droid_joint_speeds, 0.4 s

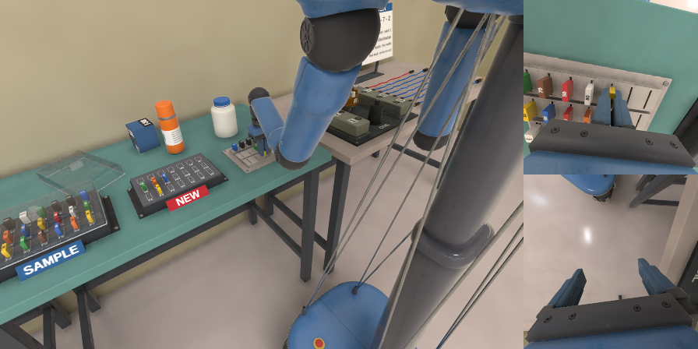R joints 69 3 110 0 -114 7, 211 -555 47, 0 0 -100, 97 24 0, 94. L joints -17 23 81 0 -104 17, 552 66 38, 0 -1 -100, 1 100 -1, 9. Torso joints 830. Base. Camera -234 568 614, 68 -42 -60, -56 -82 -6

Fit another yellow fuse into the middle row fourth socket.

[0.00, 0.00, 0.00, 0.00, 0.00, 0.00, 0.00, 0.00, 0.00, 0.03, 0.00, -0.03, 0.00, 1.00, 0.000, 0.000, 0.000, 0.000]
